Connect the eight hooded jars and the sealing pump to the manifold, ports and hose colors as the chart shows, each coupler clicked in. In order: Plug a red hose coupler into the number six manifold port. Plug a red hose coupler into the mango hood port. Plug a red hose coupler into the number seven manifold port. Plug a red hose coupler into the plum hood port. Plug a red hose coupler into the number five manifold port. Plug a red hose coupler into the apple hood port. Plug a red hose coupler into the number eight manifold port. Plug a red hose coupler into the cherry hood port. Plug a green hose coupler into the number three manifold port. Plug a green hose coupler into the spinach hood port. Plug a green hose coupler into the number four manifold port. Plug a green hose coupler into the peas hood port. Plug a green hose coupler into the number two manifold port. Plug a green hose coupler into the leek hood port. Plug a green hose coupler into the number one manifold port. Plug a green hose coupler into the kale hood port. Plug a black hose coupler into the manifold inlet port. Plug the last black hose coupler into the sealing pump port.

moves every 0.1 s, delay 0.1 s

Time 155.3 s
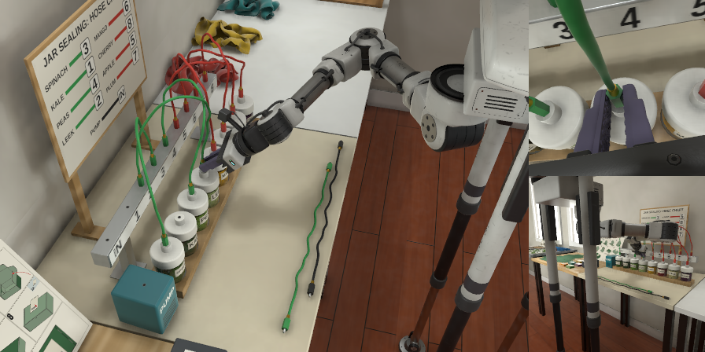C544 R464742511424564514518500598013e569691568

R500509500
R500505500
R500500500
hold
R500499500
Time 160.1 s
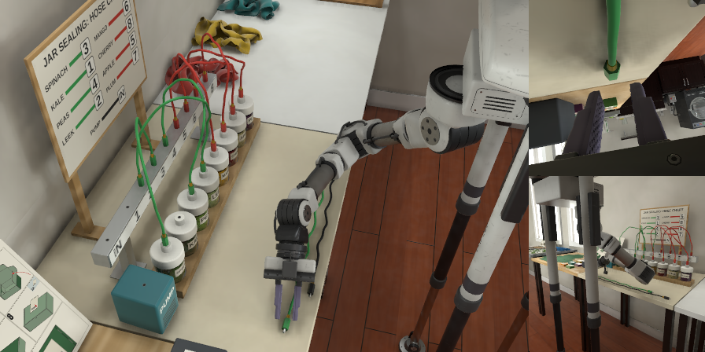C544 R514770417492557418599500490026e566746542

R501512500
R500513500
R500511501
R500507501
hold
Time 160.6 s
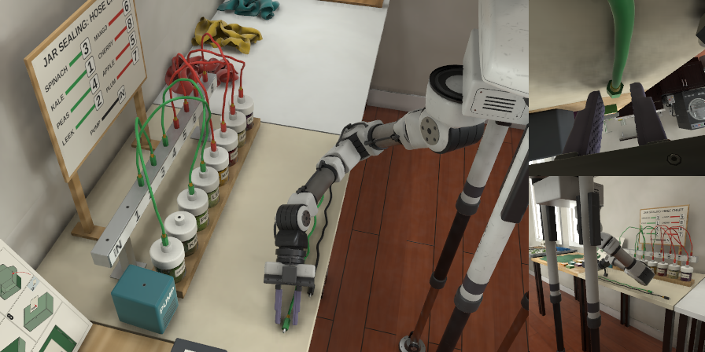C544 R514775417492557418600500491026e567747542

hold
R500501500500500500474
hold
hold
hold
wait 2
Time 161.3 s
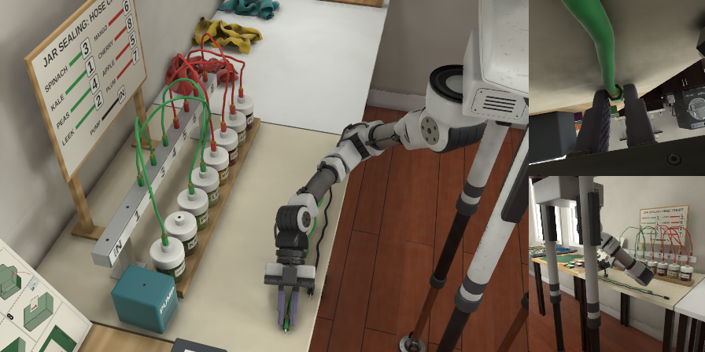C544 R515775417492557418600500490014e568747542

hold
hold
R499494500502499501500
R499486500503498502500
R498476503505495505500e482483504
R494470507507492507500e474474506
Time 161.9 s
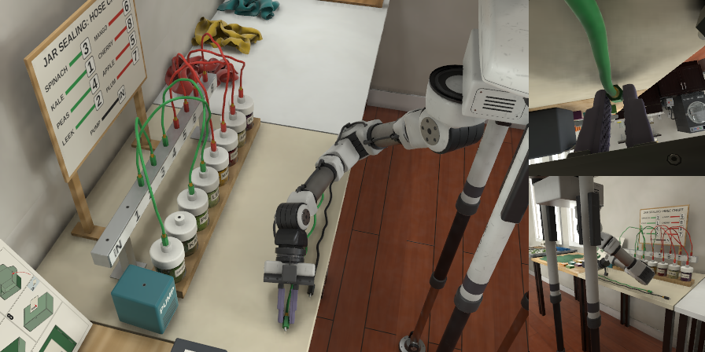C544 R514771418493559420600502493013e563743543

R487471514511488510500
R481474520514485513500
R476476525517484515500
R474477527518483515500
R473478527518482515500e473451504
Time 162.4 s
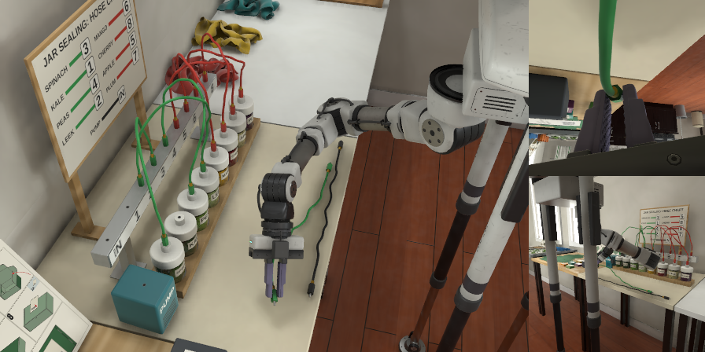C544 R505757428496577436595523521013e546721546

R473478527517482516500e478452502
R472478528518483516500
R472478529518483516500
R472478528518483515500
R471477528518483515500e491460497
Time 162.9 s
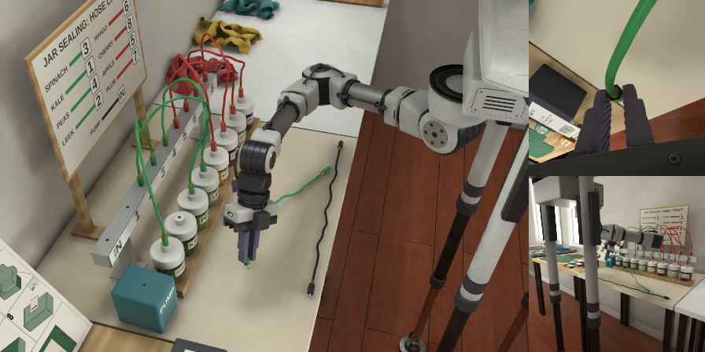C544 R490745444488592462572534560013e537698546

R471476528518483516500e495461499
R471476528518483516500e498464499
R470476528518483516500e500467499
R470476527518482516500e502472500
R467477526518483516500e502474499
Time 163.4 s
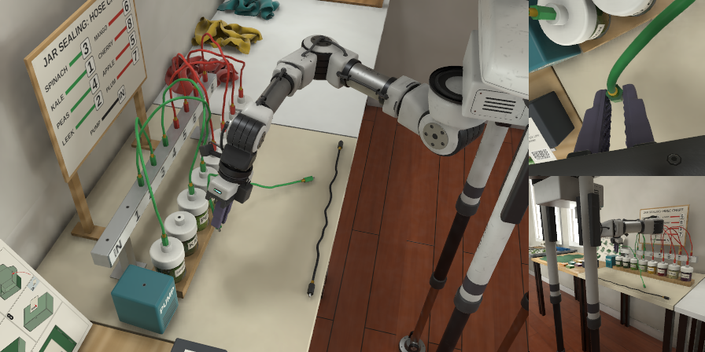C544 R473732459468594487537525589013e536679546

R464480523517484515500e501477497
R456484516515486513500e496485493
R448490509512488511500e489492486
R443497504510491509500e484498481
R444501501507493507500e481502477
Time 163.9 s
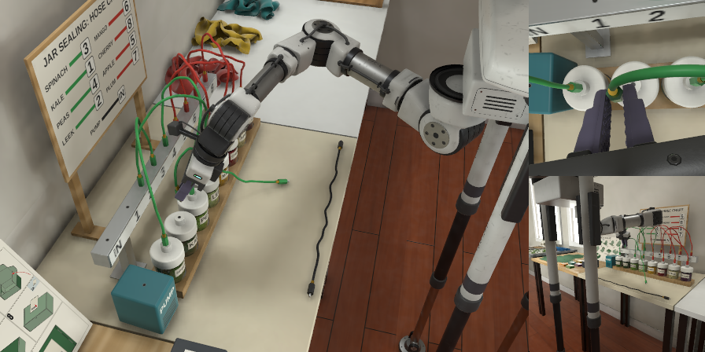C544 R449723469448585501508504600013e532672540

R450504500504496505500e482507478
R457506500e484508479
R469506500500499501500
R481504500
R491502499
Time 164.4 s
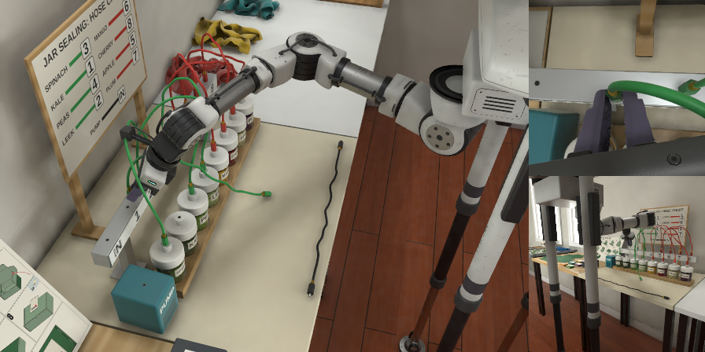C544 R426726469443582503501498600013e524675530

hold
hold
hold
hold
hold
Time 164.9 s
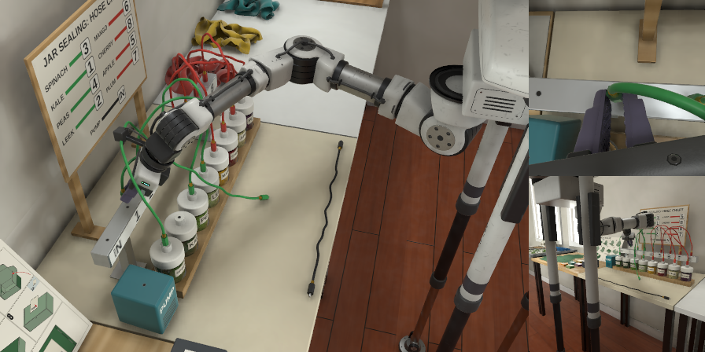C544 R425726469443582502502498600013e524676530

hold
hold
hold
hold
hold
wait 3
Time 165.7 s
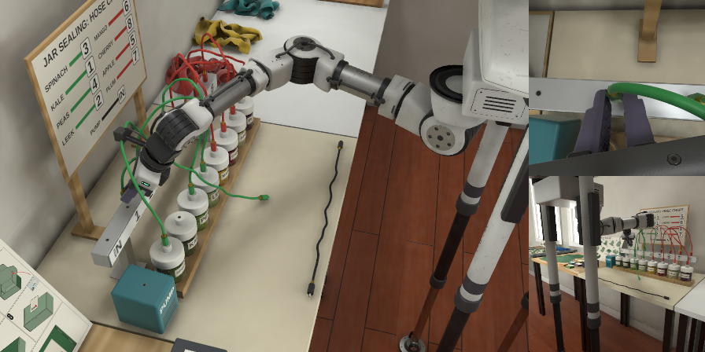C544 R425726469443582502502498600013e524676530

hold
hold
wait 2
R500503501
R500506501501501501500
R500510501
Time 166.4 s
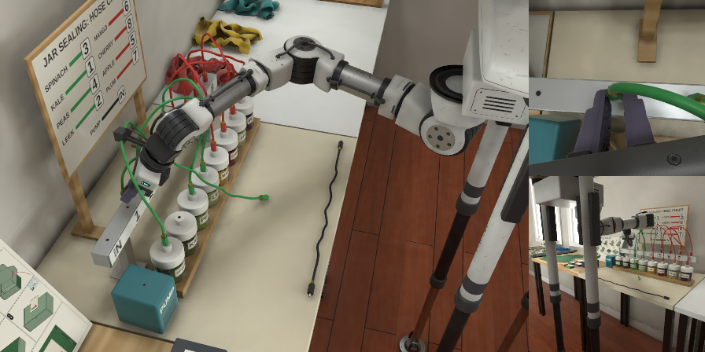C544 R425727469443582503502498600013e524676530

R501512500
R500513500
R500512501
R500514501
R500514501
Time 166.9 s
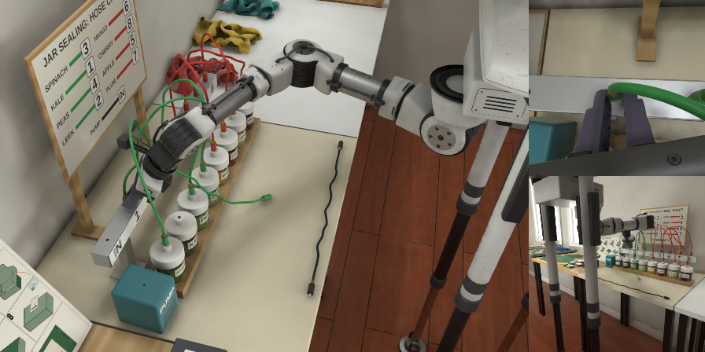C544 R425731469441581504502497600013e524679530

R499514501
R500509501
R500504501e499496498
R500499501
R500498501
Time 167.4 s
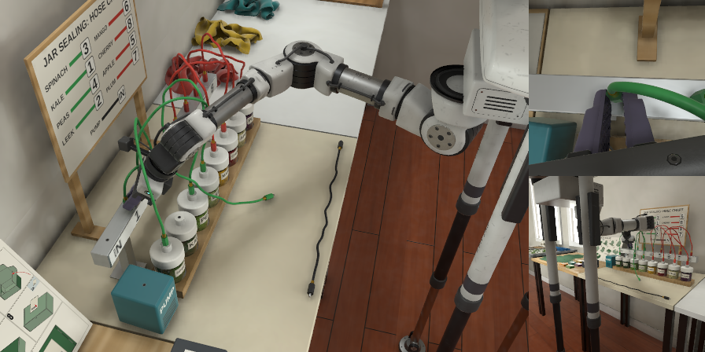C544 R425732469442581503502498600013e524678530

hold
hold
hold
hold
R500498501500500501513
hold
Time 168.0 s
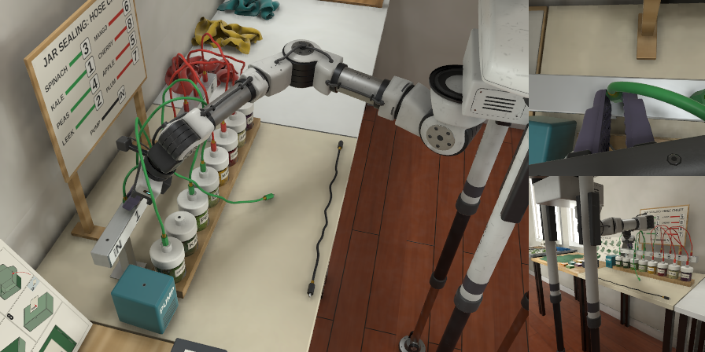C544 R425732469442582503502498600013e524678530

hold
hold
hold
hold
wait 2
R506499499
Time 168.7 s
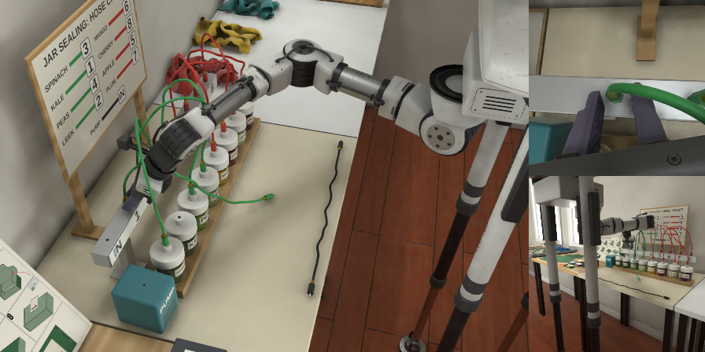C544 R425732469442581503502498600026e524678530

R514498500
R527496500
R539496500e515491520
R549496500e518489522
R555497500e520491523
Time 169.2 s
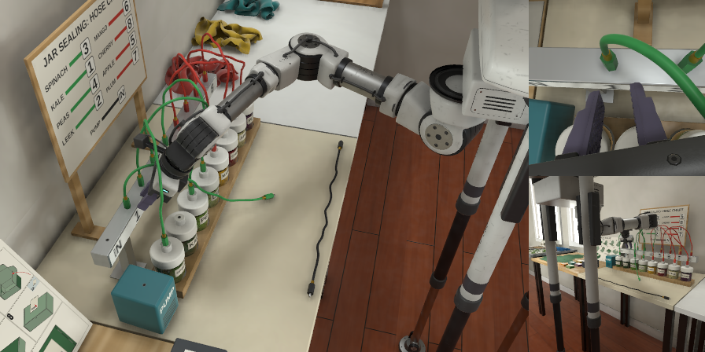C544 R439730469442581503502498600026e531675539

R557499502501500498500e521492523
R556502505502499497500e521492521
R552509512503496493500e522493520
R546517520505493488500
R540524530508490483500
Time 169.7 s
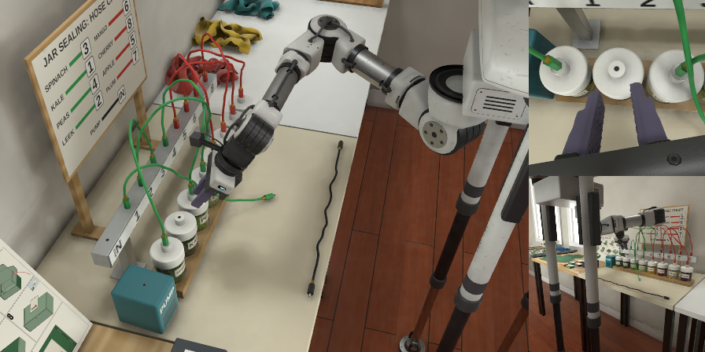C544 R469731473447585504498494600026e543671551

R536530538510487480500
R535532541511486478500e518495512
R534531541511486478500
R534530542511486478500
R534531542511486478500
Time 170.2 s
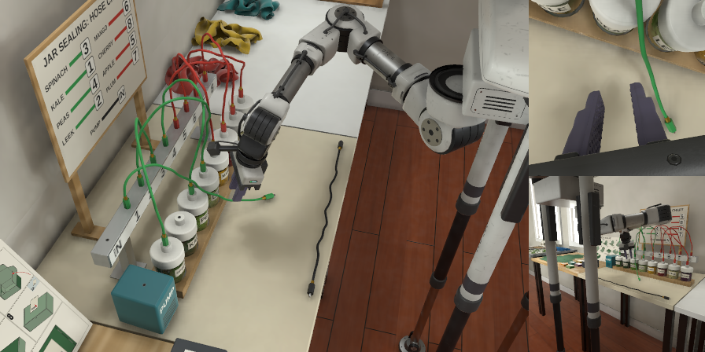C544 R487746491476597511472483595026e551670557

R531531539511487479500e503499502
R527531536510488481500
R521530529508490484500
R515529521506493488500
R508523513505496492500
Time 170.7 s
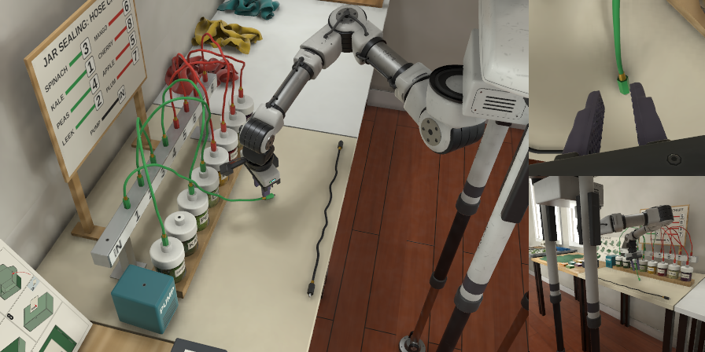C544 R503764512509596527443483580026e553674559

R504516507503497496500
R501508503
R500502501500500500500
hold
R500500499
